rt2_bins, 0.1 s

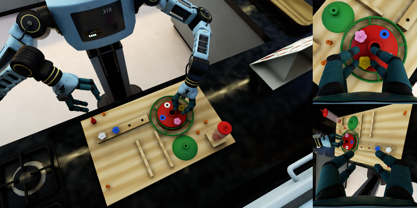R 415 -145 273, 36 47 -81, 13 -88 -45, 46, tips 19 -31 131, 19 31 131, -19 31 131, -19 -31 131. L 501 199 70, 30 -41 -86, -81 -59 0, 22, tips 19 19 131, 19 -19 131, -19 -21 132, -19 21 131. Base. Camera 805 -77 880, -41 20 -89, 42 91 1

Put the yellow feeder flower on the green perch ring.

0 128 128 128 128 128 128 149 128 128 128 128 128 128 128 128 128 128 128 128 128 128 128 128 128 128 197 128 131 128 128 125 128 128 126 128 128 130 128 128 128 128
